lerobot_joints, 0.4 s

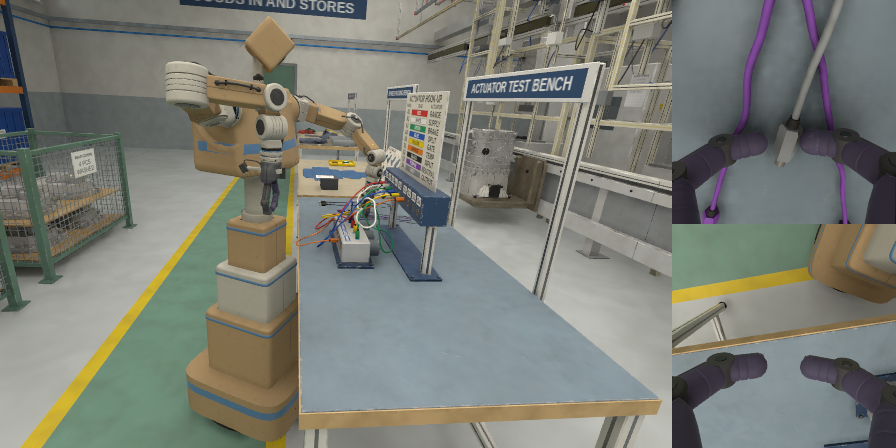R joints 114 61 -110 128 -84 9 48, 298 -362 240, -1 0 -100, -29 96 0, 22, tips 0 -20 130, 0 19 131. L joints 74 57 -119 73 -51 9 -132, 304 488 3, -12 -6 -99, 49 -87 0, 21, tips 0 19 130, 0 -19 130. Torso joints 594. Base. Camera 842 -1214 550, -35 88 -32, 92 39 5
{"right_j1.pos": 113.8, "right_j2.pos": 61.1, "right_j3.pos": -110.4, "right_j4.pos": 127.9, "right_j5.pos": -83.7, "right_j6.pos": 9.3, "right_j7.pos": 48.3, "right_grip.pos": 18, "right_thumb_x.pos": 0.0, "right_thumb_y.pos": -19.9, "right_thumb_z.pos": 130.1, "right_index_x.pos": 0.0, "right_index_y.pos": 19.1, "right_index_z.pos": 130.6, "left_j1.pos": 73.9, "left_j2.pos": 57.2, "left_j3.pos": -119.3, "left_j4.pos": 73.2, "left_j5.pos": -51.3, "left_j6.pos": 8.5, "left_j7.pos": -132.0, "left_grip.pos": 17, "left_thumb_x.pos": 0.0, "left_thumb_y.pos": 19.0, "left_thumb_z.pos": 129.9, "left_index_x.pos": 0.0, "left_index_y.pos": -19.1, "left_index_z.pos": 130.3, "t1.pos": 594.3, "forward.pos": 0.0, "left.pos": 0.0, "turn_left.pos": 0.0}

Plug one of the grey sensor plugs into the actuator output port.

{"right_j1.pos": 113.9, "right_j2.pos": 61.1, "right_j3.pos": -110.4, "right_j4.pos": 127.9, "right_j5.pos": -83.7, "right_j6.pos": 9.3, "right_j7.pos": 48.3, "right_grip.pos": 18, "right_thumb_x.pos": 0.0, "right_thumb_y.pos": -20.1, "right_thumb_z.pos": 130.1, "right_index_x.pos": 0.0, "right_index_y.pos": 19.0, "right_index_z.pos": 130.6, "left_j1.pos": 75.3, "left_j2.pos": 54.3, "left_j3.pos": -122.5, "left_j4.pos": 72.2, "left_j5.pos": -51.0, "left_j6.pos": 8.5, "left_j7.pos": -144.3, "left_grip.pos": 17, "left_thumb_x.pos": 0.0, "left_thumb_y.pos": 18.8, "left_thumb_z.pos": 129.9, "left_index_x.pos": 0.0, "left_index_y.pos": -19.2, "left_index_z.pos": 130.3, "t1.pos": 594.3, "forward.pos": 0.1, "left.pos": 0.3, "turn_left.pos": 0.0}
